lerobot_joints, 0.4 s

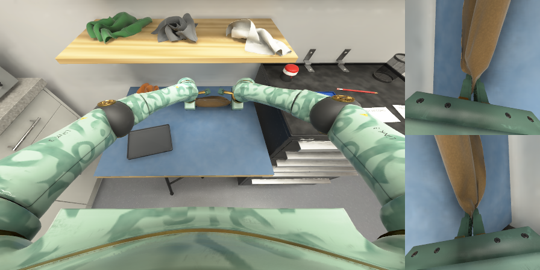R joints 75 20 -95 57 67 -55 -21, 671 -166 843, 52 1 -85, 85 0 52, 5. L joints 72 2 -87 42 62 -61 -19, 671 59 842, 52 -1 -86, -86 0 -52, 7. Torso joints 360. Base. Head 0 58. Camera 128 0 1382, 53 0 -85, 0 -100 0
{"right_j1.pos": 75.0, "right_j2.pos": 19.6, "right_j3.pos": -95.4, "right_j4.pos": 57.1, "right_j5.pos": 67.1, "right_j6.pos": -54.9, "right_j7.pos": -20.5, "right_grip.pos": 5, "left_j1.pos": 71.5, "left_j2.pos": 2.1, "left_j3.pos": -87.4, "left_j4.pos": 42.4, "left_j5.pos": 62.3, "left_j6.pos": -60.8, "left_j7.pos": -19.0, "left_grip.pos": 6, "t1.pos": 359.8, "forward.pos": 0.0, "left.pos": 0.0, "turn_left.pos": 0.0, "pan.pos": -0.1, "tilt.pos": 58.0}

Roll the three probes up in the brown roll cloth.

{"right_j1.pos": 74.8, "right_j2.pos": 20.4, "right_j3.pos": -95.2, "right_j4.pos": 58.8, "right_j5.pos": 70.0, "right_j6.pos": -57.6, "right_j7.pos": -20.7, "right_grip.pos": 0, "left_j1.pos": 71.0, "left_j2.pos": 3.3, "left_j3.pos": -86.9, "left_j4.pos": 45.4, "left_j5.pos": 64.1, "left_j6.pos": -64.0, "left_j7.pos": -17.9, "left_grip.pos": 6, "t1.pos": 359.8, "forward.pos": -0.1, "left.pos": 0.0, "turn_left.pos": 0.0, "pan.pos": -0.1, "tilt.pos": 58.0}
